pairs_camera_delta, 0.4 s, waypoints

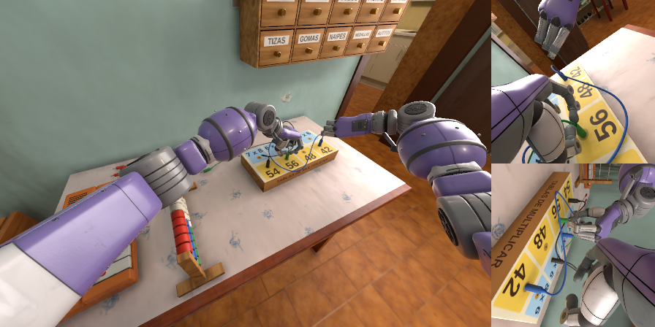R 309 -119 605, -16 -17 97, -98 14 -14, 11, tips 17 28 106, 18 65 107, 7 43 74, -10 40 66. L 156 -34 606, 10 67 73, -87 42 -26, 0, tips 16 -37 103, 25 -53 106, 7 -45 63, -10 -43 56. Base. Camera 470, 0 -72 -69

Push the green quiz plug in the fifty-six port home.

R: position x=+1 y=+0 z=+3 rotation rx=-0.1 ry=+0.0 rz=+0.0 grip=-1 thumb thumb_x=+0 thumb_y=+0 thumb_z=+0 index index_x=+0 index_y=+0 index_z=+0 middle middle_x=+0 middle_y=+0 middle_z=+0 ring ring_x=+0 ring_y=+0 ring_z=-1 | L: position x=+0 y=+8 z=+6 rotation rx=-0.5 ry=-0.3 rz=+0.3 grip=+1 thumb thumb_x=+3 thumb_y=-6 thumb_z=-1 index index_x=-4 index_y=+4 index_z=-1 middle middle_x=+0 middle_y=+0 middle_z=+1 ring ring_x=+0 ring_y=+1 ring_z=+1 | base forward=+0 left=+0 turn_left=+0.0
